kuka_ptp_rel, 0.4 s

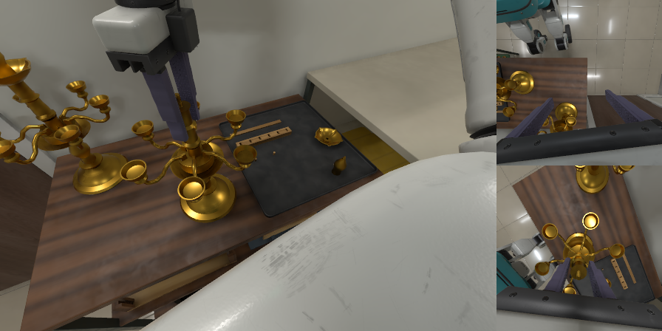R joints 127 26 -105 97 -57 89 20, 420 -92 254, 0 0 -100, 72 -69 0, 45. L joints 143 40 -123 87 -52 98 -142, 450 260 324, 0 0 -100, 0 100 0, 128. Torso joints 273. Base. Head -32 52. Camera 134 -40 476, 53 -33 -78, -53 -85 0

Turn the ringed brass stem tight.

R: PTP_REL {A1 0.02, A2 0.03, A3 -0.02, A4 0.01, A5 -0.02, A6 -0.01, A7 -0.32}
R: GRIP(4.8)
